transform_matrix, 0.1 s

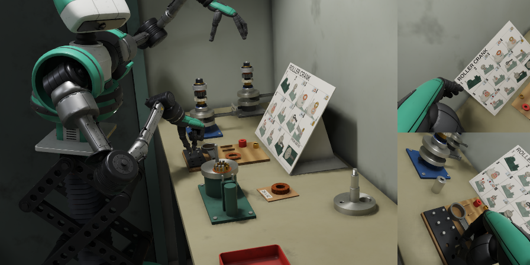R 349 39 61, 2 3 -100, 70 72 3, 0, tips 15 37 124, 16 55 125, 7 44 66, -10 41 59, -21 41 53. L 480 295 384, 0 -1 -100, -100 1 0, 96, tips 15 12 123, 21 -106 124, 4 -106 125, -13 -107 122, -28 -104 102. Base. Camera 581 -1564 660, -12 94 -32, 99 10 -8
right matrix: -0.716 0.698 0.018 0.349 0.698 0.715 0.028 0.039 0.007 0.033 -0.999 0.061; gripper: 0.000; thumb: 0.015 0.037 0.124; index: 0.016 0.055 0.125; middle: 0.007 0.044 0.066; ring: -0.010 0.041 0.059; little: -0.021 0.041 0.053
left matrix: -0.010 -1.000 0.005 0.480 -1.000 0.010 -0.009 0.295 0.009 -0.005 -1.000 0.384; gripper: 0.096; thumb: 0.015 0.012 0.123; index: 0.021 -0.106 0.124; middle: 0.004 -0.106 0.125; ring: -0.013 -0.107 0.122; little: -0.028 -0.104 0.102
base: 0.000 0.000 0.000

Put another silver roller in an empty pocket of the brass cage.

right matrix: -0.716 0.698 0.017 0.366 0.698 0.715 0.027 0.007 0.006 0.031 -1.000 0.091; thumb: 0.017 0.045 0.122; index: 0.017 0.047 0.123; middle: 0.007 0.044 0.064; ring: -0.010 0.042 0.057
left matrix: -0.010 -1.000 0.005 0.480 -1.000 0.010 -0.009 0.294 0.009 -0.005 -1.000 0.384
